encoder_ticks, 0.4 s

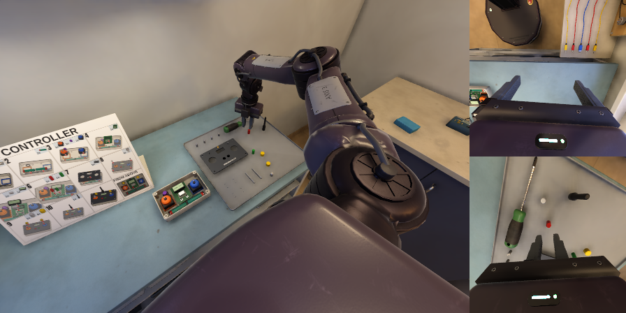R joints 92 57 -119 50 -69 18 -22, 513 -558 70, 0 1 -100, -95 -31 0, 23. L joints 149 68 -139 136 -81 18 137, 337 278 233, 0 0 -100, 24 97 0, 110. Torso joints 768. Base. Head -46 52. Camera 107 -56 652, 43 -44 -79, -72 -70 0
3089,2693,697,2611,1264,2258,1798,23,3744,2818,464,3600,1125,2258,3608,110,768,0,0,2048,1527,2635

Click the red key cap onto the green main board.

3045,2666,695,2530,1292,2290,1797,23,3744,2818,464,3601,1125,2258,3608,110,768,0,0,2048,1527,2635
